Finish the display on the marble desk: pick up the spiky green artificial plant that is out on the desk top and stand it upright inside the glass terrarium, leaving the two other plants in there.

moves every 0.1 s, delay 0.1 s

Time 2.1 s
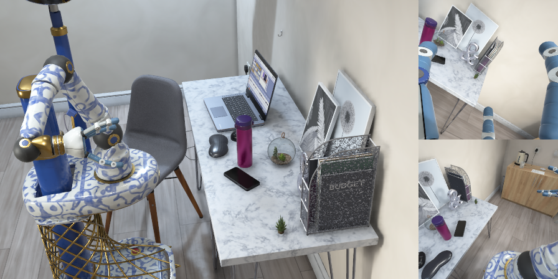C531 R422690573596507529529490405142t500418647i571541647m429541647e370658630

R500499500
hold
hold
R518505512502496506500t500502500i498499500m502499500
R537510525504493512500t500503501i497498501m503498501
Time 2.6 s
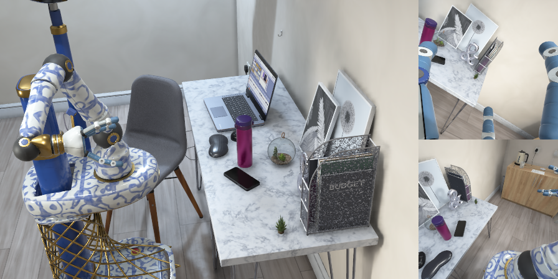C531 R424691575595510531532493405142t500419647i570541647m430541647e372657631

R547512530503492513500t500513504i484491505m516491505
R545511529503493512500t500503500i498499500m502499500
R546510528502494512500t500508502i488493503m512493503
R547510529501494512500t500495498i506503497m494503497
R547510529501494511500t500503500i496498500m504498500
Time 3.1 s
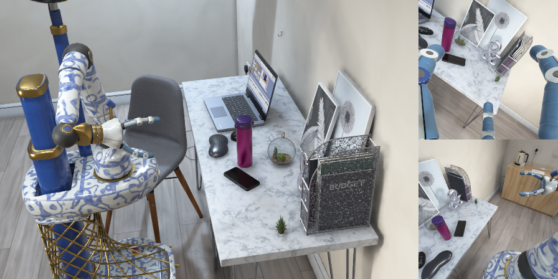C531 R449699592585529543544505410124t500427649i560534650m440534650e388652640

R546509528501495510500t500514501i483490501m517490501
R546509528501496510500t500497498i505503498m495503498
R547509529500496509500
R548510529500496509500
R547511528500497509500
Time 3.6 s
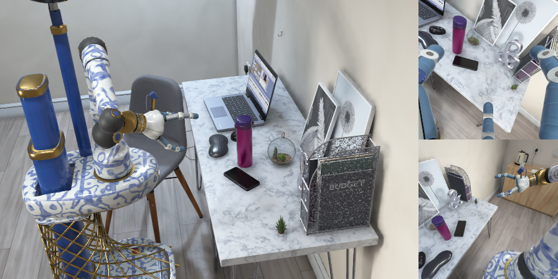C531 R474705608574544551550515415135t500424647i565537647m435537648e397651647

R547511528499497509500
R547511528499498508500e496501486
R547512527499498508500e492503473
R546512527499498508500e496507464
R547513528498498508500
